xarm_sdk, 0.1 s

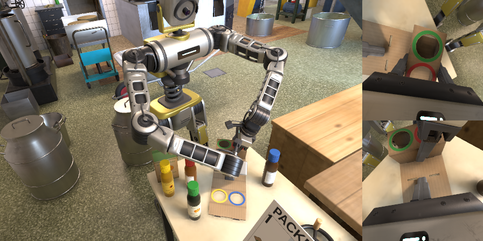R 441 -90 19, -42 49 -76, 76 65 0, 0. L 381 -8 23, -35 -22 -91, -63 77 6, 64. Base. Camera 819 -569 696, -66 47 -59, 62 79 -7
right.set_servo_cartesian([441.1, -90.0, 19.1, 179.8, -40.1, 130.4])
right.set_gripper_position(0)
left.set_servo_cartesian([380.9, -7.9, 22.9, 176.3, -24.0, -139.1])
left.set_gripper_position(498)
base.move(0.0, 0.0, 0.0)

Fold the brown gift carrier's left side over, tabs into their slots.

right.set_servo_cartesian([444.8, -95.3, 55.2, 180.6, -40.2, 129.5])
right.set_gripper_position(309)
left.set_servo_cartesian([382.2, -9.9, 21.0, 175.7, -23.7, -138.9])
left.set_gripper_position(422)
